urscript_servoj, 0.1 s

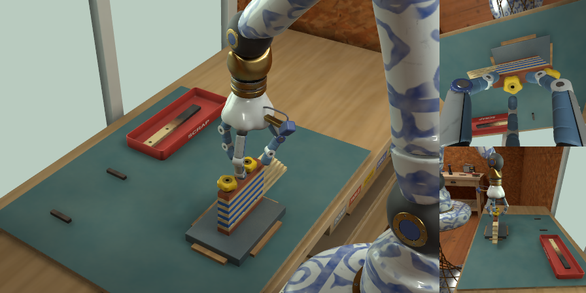R joints 12 13 -6 123 2 44 -68, 406 -112 999, 0 0 -100, 67 74 0, 53, tips 0 -35 147, 29 17 146, -30 17 147. Torso joints 577. Base. Camera -34 610 1638, 46 -67 -58, -83 -56 -1
servoj([0.2159, 0.2278, -0.1080, 2.1427, 0.0382, 0.7689, -1.1844])
rq_move(161)
set_thumb([0.000, -0.035, 0.147])
set_index([0.029, 0.017, 0.146])
set_middle([-0.030, 0.017, 0.147])
set_torso([0.577])
set_base([0.000, 0.000, 0.0000])

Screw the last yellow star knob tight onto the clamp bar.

servoj([0.2158, 0.2318, -0.1085, 2.1440, 0.0393, 0.7638, -1.1814])
rq_move(170)
set_thumb([0.000, -0.031, 0.147])
set_index([0.026, 0.015, 0.146])
set_middle([-0.027, 0.016, 0.147])
set_base([0.000, 0.000, 0.0006])
